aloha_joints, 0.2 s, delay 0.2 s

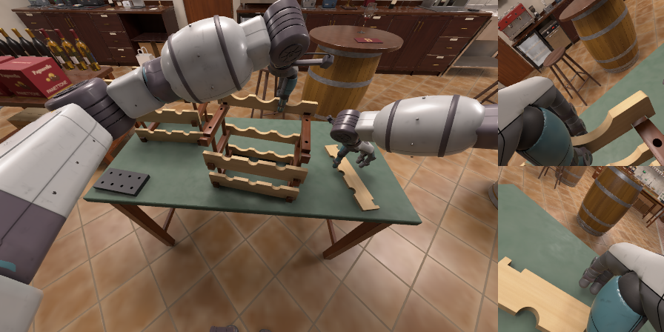R joints 123 49 -122 102 60 -90 137, 723 -384 43, 1 -2 -100, 20 -98 2, 89, tips 21 3 153, 30 113 155, 6 113 154. L joints 107 24 -71 105 48 -92 62, 755 -62 286, 3 4 -100, -99 16 -3, 8, tips 21 -42 153, 29 -70 155, 6 -71 155. Torso joints 444. Base. Head 5 50. Camera 210 6 595, 64 5 -77, 8 -100 0
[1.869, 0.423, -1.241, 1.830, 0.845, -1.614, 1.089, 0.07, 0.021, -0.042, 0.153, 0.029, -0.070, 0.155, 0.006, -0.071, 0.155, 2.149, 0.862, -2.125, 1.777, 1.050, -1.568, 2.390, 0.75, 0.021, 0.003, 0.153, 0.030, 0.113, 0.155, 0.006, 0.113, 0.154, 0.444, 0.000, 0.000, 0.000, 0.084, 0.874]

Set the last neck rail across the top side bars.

[1.860, 0.425, -1.245, 1.832, 0.835, -1.609, 1.091, 0.00, 0.022, -0.069, 0.143, 0.029, -0.053, 0.147, 0.006, -0.060, 0.150, 2.149, 0.862, -2.125, 1.777, 1.050, -1.568, 2.390, 0.75, 0.021, 0.003, 0.153, 0.030, 0.113, 0.155, 0.006, 0.113, 0.154, 0.444, 0.000, 0.000, 0.000, 0.082, 0.873]
